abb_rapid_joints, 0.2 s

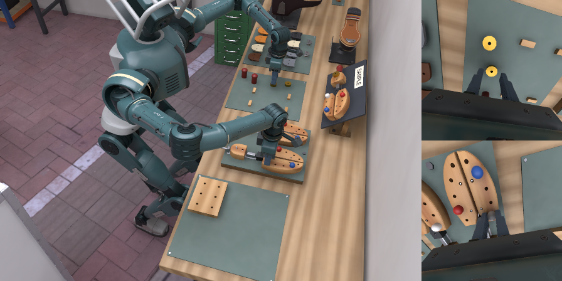R joints 103 32 -107 87 -78 80 -131, 514 -154 58, 0 0 -100, 5 -100 0, 18. L joints 98 64 -101 108 92 -85 47, 433 307 42, 1 0 -100, 5 -100 0, 37. Torso joints 263. Base. Camera 605 -991 1058, -23 63 -74, 94 33 -1
T_ROB_R: MoveAbsJ [103.0,32.4,-106.9,87.3,-78.4,80.5,-130.7], vmax, fine, tool0;
T_ROB_R: g_MoveTo 17.5;
T_ROB_L: MoveAbsJ [98.1,64.1,-100.8,108.2,92.1,-85.3,46.7], vmax, fine, tool0;
T_ROB_L: g_MoveTo 36.7;
Set_torso [263.3];
Set_base [0.0,0.0,0.0];

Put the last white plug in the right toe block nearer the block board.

T_ROB_R: MoveAbsJ [102.9,32.3,-107.0,87.2,-78.4,80.6,-130.7], vmax, fine, tool0;
T_ROB_R: g_MoveTo 0.0;
T_ROB_L: MoveAbsJ [96.6,64.0,-101.3,108.1,91.0,-83.8,46.7], vmax, fine, tool0;
Set_base [0.1,0.0,0.0];
